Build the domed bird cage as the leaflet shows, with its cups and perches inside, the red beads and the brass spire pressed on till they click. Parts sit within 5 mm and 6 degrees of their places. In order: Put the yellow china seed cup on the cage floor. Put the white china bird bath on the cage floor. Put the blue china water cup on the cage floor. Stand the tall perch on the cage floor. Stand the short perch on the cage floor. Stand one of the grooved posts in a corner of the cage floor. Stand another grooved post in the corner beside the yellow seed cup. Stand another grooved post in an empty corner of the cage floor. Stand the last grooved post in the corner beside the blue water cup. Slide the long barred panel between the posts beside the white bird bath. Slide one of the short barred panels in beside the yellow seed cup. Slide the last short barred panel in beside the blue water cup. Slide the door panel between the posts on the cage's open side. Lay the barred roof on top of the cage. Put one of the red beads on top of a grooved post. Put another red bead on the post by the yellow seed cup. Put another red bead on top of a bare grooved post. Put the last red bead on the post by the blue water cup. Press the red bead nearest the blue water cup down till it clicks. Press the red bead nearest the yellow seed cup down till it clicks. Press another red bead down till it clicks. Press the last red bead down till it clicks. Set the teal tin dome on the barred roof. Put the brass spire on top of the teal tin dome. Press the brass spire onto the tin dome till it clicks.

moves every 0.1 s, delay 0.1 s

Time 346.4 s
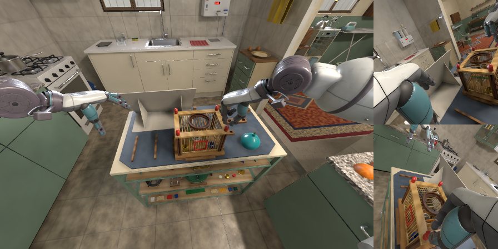C546 R546592347500600501416499554000t521543653i525567656m509555593e666542275 L425587345525596515454525415119t521514652i530371654m505370655e335536221 E486546

R500506500t500505500
R500511500499500499500t500505500
R500513500t500506500
R500513500t500503499i500501500
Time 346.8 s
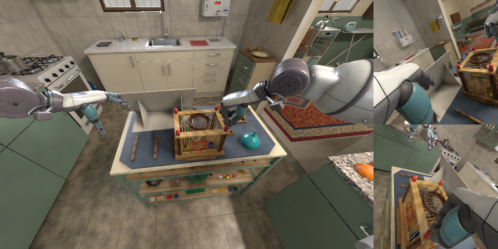C546 R546595347501600501416500554000t521546654i525563655m509555593e666543275 L425587345525596515454525415119t521514652i530371654m505370655e335536221 E486546

R500514500t501506497i502492497m500500498
R501518500m500500496
R501517500t501507498i501494498
R502517500m500500497
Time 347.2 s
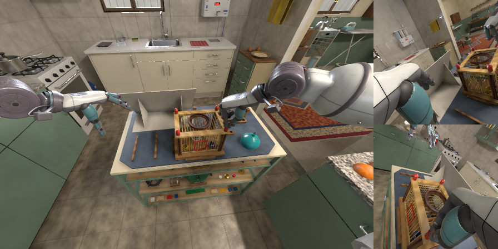C546 R545597347501600501416500554000t521545653i527559653m509555590e666543277 L425587345525596515455525415119t521514652i530371654m505370655e335536222 E486546

hold
hold
R501506501
R499496502
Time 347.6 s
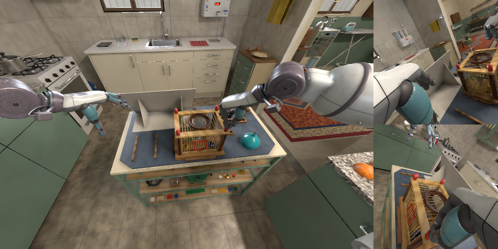C546 R545596347501600501416500554000t521545653i526559654m509555588e666543277 L425587345525596515455525415119t521514652i530371654m505370655e335536222 E486546

R492487502m500500499
R483480500
R467484497t502505499i499503501m500499500
R453494494t502506499i499502501m500500501e478509541
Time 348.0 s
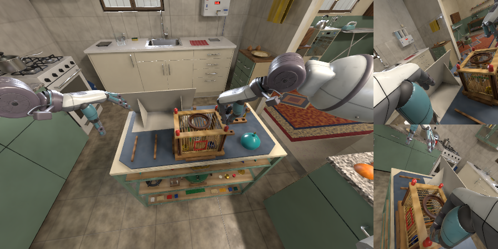C546 R540590347501600500416500555000t519546654i526558653m509555587e663544279 L425587344525596515454525415119t521514652i530371654m505370655e334536221 E486546

R447500494m500500502e471510547
R447500495t503507498i501497499m500500501e468511547
R448500495t503512496i501491497m500500498e465512546
R448501493m500500496e461511545
